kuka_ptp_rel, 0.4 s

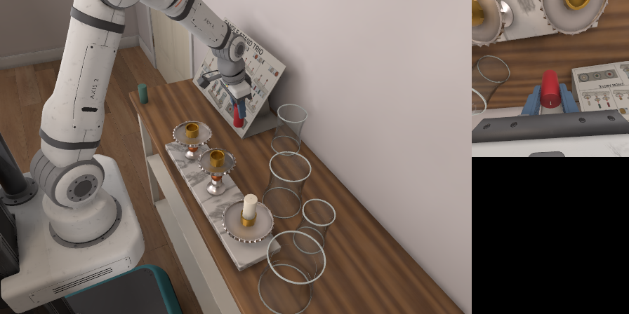R joints -20 21 113 -7 35 25, 550 157 212, 21 0 -98, 0 100 0, 32. Torso joints 480. Base. Camera 117 -595 865, 36 62 -70, 89 -45 6

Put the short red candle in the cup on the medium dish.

PTP_REL {A1 -8.88, A2 -8.70, A3 9.97, A4 -2.96, A5 -0.33, A6 11.23}
GRIP(26.9)
